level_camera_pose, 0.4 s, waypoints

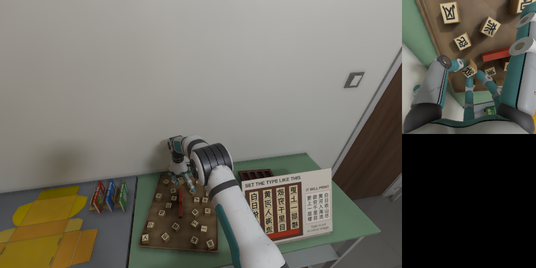R -114 810 699, 0 100 0, -90 0 -43, 28, tips 0 -22 146, 110 -36 132, 12 18 146, -13 18 147, -110 -36 132. Base. Camera 876, 0 58 81, 100 0 0
R471703425500600500410500457028t500500500i500500500m500500500r500500500l500500500 B500500500

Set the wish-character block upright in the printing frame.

R471701425500600500410500457026t500501499i499500500r500498500l500500499
